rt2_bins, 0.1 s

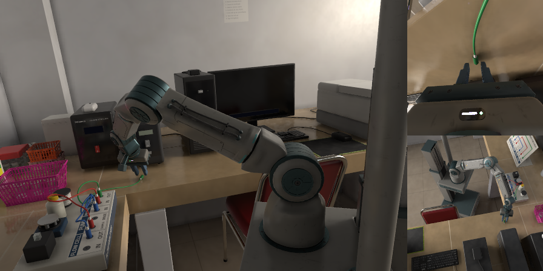R 652 -304 32, 8 -49 -87, 99 17 0, 27. Base. Camera 69 629 486, 29 -91 -29, -96 -28 -8

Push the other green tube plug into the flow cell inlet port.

0 128 128 125 128 128 128 194 128 128 128
